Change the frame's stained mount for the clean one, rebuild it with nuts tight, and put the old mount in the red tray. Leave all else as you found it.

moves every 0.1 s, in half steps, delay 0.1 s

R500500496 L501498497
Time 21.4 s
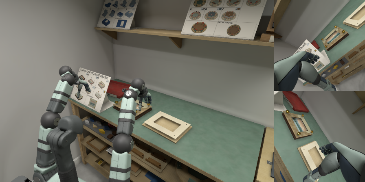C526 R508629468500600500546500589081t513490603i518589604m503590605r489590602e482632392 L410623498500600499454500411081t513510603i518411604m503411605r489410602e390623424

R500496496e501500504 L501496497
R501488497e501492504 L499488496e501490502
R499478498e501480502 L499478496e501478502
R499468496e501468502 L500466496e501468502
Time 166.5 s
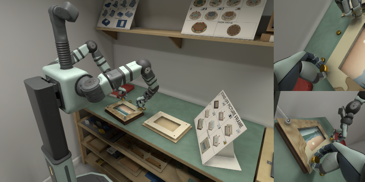C526 R504671530500600500411500545020t513522605i520554606m505555605r492536547e504573478 L467670571499600500427499432019t511476604i520445605m505446605r491464547e418560555

R494496500499400499500i499497499 L503498500501394499500
R494498500499402499500t499509498 L501496499503394497500e547558468
R494498500499402499500t499511497i499496499 L499496499501394499500
R494498500499402499500t499513496m500495498 L496498498499392499500t505484495
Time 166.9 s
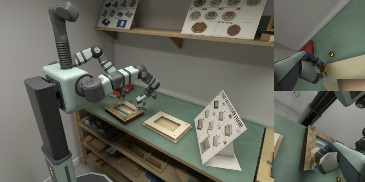C526 R505671530500600500404500472020t513522605i520554605m505555605r492536547e498584489 L468670571500600500496500400019t510477604i520445605m505445605r491464547e428570547

R494496500500428500500t499514496i499495498 L496498496501420499500
R493496498500468500500i499494498m499494498 L496498496500462500500
Ri499493498m499493498
Rt500516495i499492498m500492497
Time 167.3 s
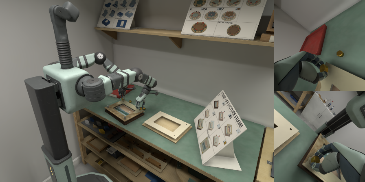C526 R505671530500600500418500443019t513523604i520554605m505555605r492536547e494589493 L467670571500600500532500405019t512476604i520444605m505445605r491464547e432576543

Lt504485496
R494498500t500508498i499497499m500497499 Lt502493498i499504499m500503499
R496498501t499500500i500501500m499500500 L499496499t499500500i500501500m500500501
R496496501t500499500m499501500 Lt500501500i500499500m500499500
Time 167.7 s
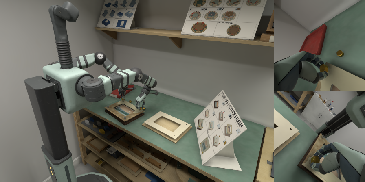C526 R505671531500600500418500442021t513522604i520556606m505556606r492536547e494589493 L468670571500600500531500405021t512477604i520443605m504444606r491464547e432576543

Ri500501500m500501500 Lt500501500
R497498500499528499500t500499500 L497498500500528500500t500501500m500500499
R496498498500566500500t500498500i499501500m500502500 L496500501500570500500t500502500i500499500m500499500
R497498497500592500500t499495500i499505500m500505500r500500501 L497500503500596500500t500505500i500495500m500494500r500500501e457456553
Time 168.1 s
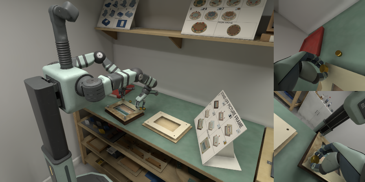C526 R505671531500600500404500471025t513520604i520557606m505558605r492536547e497587491 L468670571499600500498500400024t512479604i520442605m504442606r491464547e429572545

R497498497500598500500t499494500i499508499m500507500r500499504 L497498500500602500500t500507500i500494500m500493500r500501504
R496498498500598500500r500499504 L497498500500604500500i500496500m501495500r500501504
R496496498500598500500i500503500r500499504e530448447 L496498501500604500500r500501505
R496496498501596501500r500499504 L496500501497602500500r500501504
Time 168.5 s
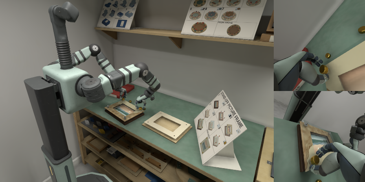C526 R505671531500600499406500535036t513515604i519564605m505564606r492535551e504575480 L468670571499600501436500423036t512485604i520437605m505437606r491465552e418563557

R497498500503596500500r500499504 L496498501497602500500t501500501r500501503
R499498499501594499500i500499500r500499503 L497498503500602500500r500500502
R499498499500596500500 L499498501500604500500r500500501e457518542
R499498499500598500500r500500501 L497500500497606500500
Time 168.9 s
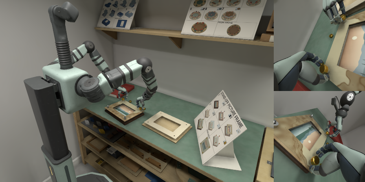C526 R504671530500600500453500588036t513515604i520564605m505564606r492534555e507566470 L468670571499600501401499489036t512485605i520437605m505437606r491466555e406562567

R499498499500598500500e504484480 L497500500497606500500
R499498501501598499500 L497500500499606501500
R500500500501598499500 L499498501499606501500
R499500499500596500500 L499498499499602501500
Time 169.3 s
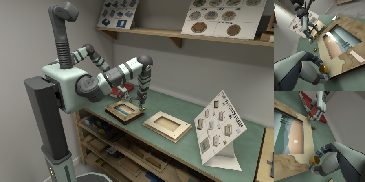C526 R504671530499600500533501594036t513515604i520564605m505564606r492534555e506562469 L468670571500600501428499570036t513485605i520437605m505437606r491466555e408570569

R499498499500594500500 L497498500499598501500
R497498500500590497500 L497498497499596501500
R497498500500590497500 L496500496500594500500
R499498501500590500500 L496500496500594500500
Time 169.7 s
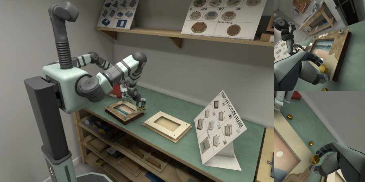C526 R504671530500600500580500560036t513515604i520564605m505564606r492534555e497563484 L468670571500600500484500599036t513485605i520437605m505437606r491466555e415586567

R499500499500594500500 L497498497499598501500
R499500499499590499500 L497496497500592503500
R497500497499556499500 L495496494501554501500
R497500497500520500500 L496494493500518500500
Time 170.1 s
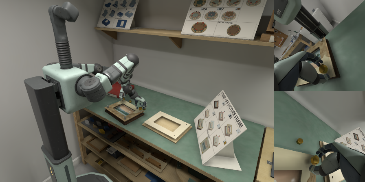C526 R504671530500600500600500507036t513515604i520564605m505564606r492534555e488568495 L468670572500600500543500590036t513485605i520437605m505437606r491466555e421603558

R497498497500504500500
hold
R499500499t500502500i500498500m500497500 Lt500497500i500502500m500503500
Rt500505500i500495500m500494500 Lt500494500i500505500m500506500
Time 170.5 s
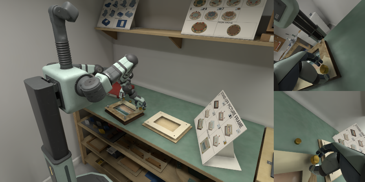C526 R504671530500600500600500505036t513515604i520563605m505563606r492534555e488569495 L468670572500600500544500590035t513484605i520437605m505437606r491466555e421604558

Li500505500
Rt500505500i500495500m500494500 L494498497t500494500i500505500m500506500
Rt500504500i500495500m500495500 Lt500497500m500502500
Rt500504500 Lt500494498i500503499m500503498
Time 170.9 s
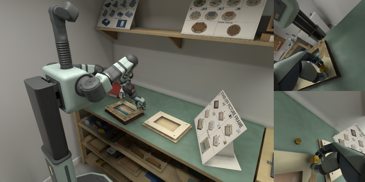C526 R504671530500600500600500505024t513521605i520558606m505556606r492534555e488569495 L468670572500600500544500590023t513478605i520443605m505443606r491466555e421604558

Rt500501499i500499499m500499499 Lt501487496i499506498m500506497r500500498
Rt500506498i500497499m500497498r500500499 Lt502481494i499509498m499509497
Rt501512496i499493498m500493497r500500497 Lr500500498
Rt502516496i499491498m500491497 Li499508498m500509497r500500498
Rt501510498i499494499m500494498 Lr500500498
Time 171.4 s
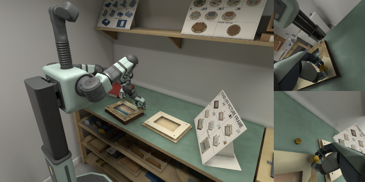C526 R505671530500600500600500505019t513524604i520556605m505555605r492534553e488569495 L468670572500600500544500590019t513476604i520444605m505444605r491466552e421604558

Rt501509498r500500498 Lr500500498
Rr500500498
Rr500500498 Lr500500498
L494498497
Rr500500498
R497498500500490500500 L494498497500490500500r500499498
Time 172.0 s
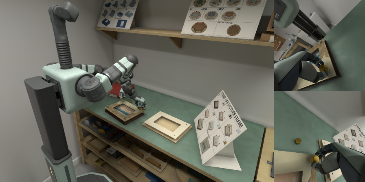C526 R505671530500600500600500505019t513524604i520557605m505555605r492534550e488569495 L468670572500600500544500590019t513476604i520444605m506444605r491466550e421604558

R497498500500454500500e525488474 L494498497503452500500e480464532
R499498501500420500500r500501498 L496498498503416500500
R497498500500408500500 L496498498499402499500
R497498500500408500500 L497498497499402499500i498508498r500499499
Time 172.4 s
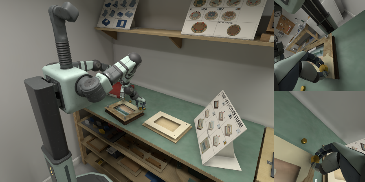C526 R505671530500600499586500551019t513524604i520556605m505555605r492535548e495564486 L468670572500600501494499600019t513476604i520444605m506444605r491465548e416591566

R496498501500410500500 L497498497500404500500e474410516
R496496501501412501500r500501499 L497498497501408499500
R496496501501408501500 L497498497501406499500
R496496501503402500500 L497498500500400497500
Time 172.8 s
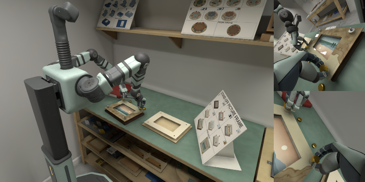C526 R505671530500600499536501593019t513524604i520556605m505555605r492536547e505562471 L468670571499600500430499572019t513476604i520444605m506445605r491464547e410572568

R494496503503398500500 L497498500500396497500
R494496503501398499500 L497498500501396499500
R493496501500400500500t501511497i499494498 L499500501501396499500
R493498501500400500500t502513496i499493498 L499500501501394499500
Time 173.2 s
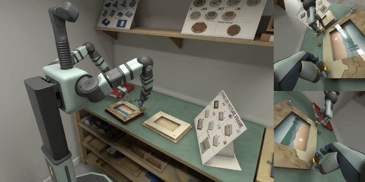C526 R505671531501600499463501593019t512523604i519556605m505554605r492536546e507565469 L468670571499600500400500502019t513476604i520444605m506445605r491464547e408562566

R494498500500402500500t502515496m500494498 L499498501501396499500e531486469
R494496500500402500500t502517495i500493498 L500498500501398499500
R493498498499402501500t502518495i499491498m500492498 L500498500501398499500
R493498498499402501500m500492497 L499498499501396499500
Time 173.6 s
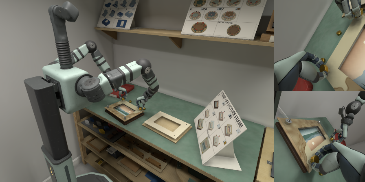C526 R505671531500600500410500543019t513523604i520555605m505554605r492536546e504573479 L467670571500600499427499432019t513476604i520444605m506445605r491464547e416560557

R494498497500402500500 L499498499501394499500
R494498497499402499500t501517495m500493497 L499498499501394499500
R494498497499402499500t500512497i500494498m500496498 L499498499501394499500e550564457
R494498497499400499500t500509498i500495499m501497499 L497498497500392500500
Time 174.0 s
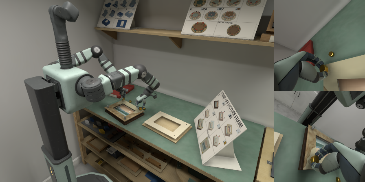C526 R505671531500600501404500471019t513523604i520555605m504553605r492536546e498585489 L468670571500600500495500400019t512476604i520445605m506445605r491464547e427570547

R494498497499422499500 L496498496500414500500
R497498497499464499500t500508498i499496499 L496498496500458500500t502484495i499507498m499507498
Rm500497499
R496498496t500506499r500500501
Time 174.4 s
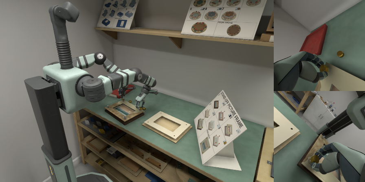C526 R505671531500600500420500440020t513523604i520556606m505554606r492536546e493589494 L468670571500600500533500406019t512476604i520444605m505444605r491464547e432576543

Lt502485495
R497498497t500503499i500498499m500498499 Lt501493498i500504499m500504499
R499498499500500500500t500501500i500501500m501500500r500500499 Lt500501500i500501500m501500500
Rt500500499m500501500r500500499 Li500499500m500499500
R499498499t500499500i500501500m500501500 L499498499t500501500
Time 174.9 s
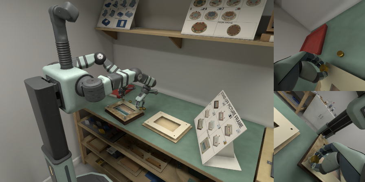C526 R505671531500600500420500440021t513522604i520557606m506555606r492536547e493590494 L467670571500600500533500406022t513477604i520443606m505443606r491464547e432577542

R499498499500522500500t500499500m500501500 L499500499500522500500i499499500m500499500
R497500497500562500500t500498500i500501500m500501500 L499500501500564500500t500501500
R497498497500590500500t500495500i500505500m500505500 L499498501500594500500t500505500i500495500m500495500
R496496498500598500500t500494500i500507500m500509499r500499504 L497498500500604500500t500508500i500494500m500493499r500501504e454452551
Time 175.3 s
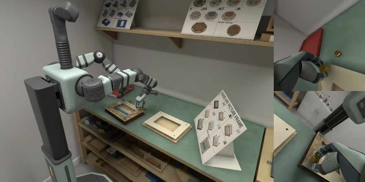C526 R505671531500600500406500467025t513520604i520559606m505557606r492536546e498585489 L468670571500600500502500400024t513478604i520441606m505442606r491464547e427569547

R496496498500600500500i500505499m500506499r500498506 L496498501499606501500t500506500i500496500m500495499
R496498498501600501500r500498507e532448443 L494498503499606501500r500501504
R496498498503598500500 L497498503500604500500r500501504
R497496500501596499500i500499500r500500503 L499500501499602499500r500501504
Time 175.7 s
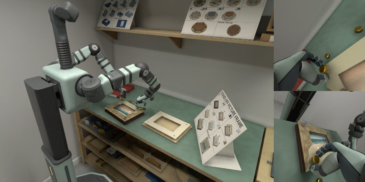C526 R505671531500600500408500540036t513515604i520564605m505564605r492534553e505573478 L467670571499600500431499428036t513485604i520436606m505436605r491465551e415561559

R497496500500596500500r500500502 L497498503499602499500
R497498500500598500500e514472457 L497498503499604499500r500500502
R499500499501598499500 L499498501497606500500
R500498497501598499500 L499498501499606501500
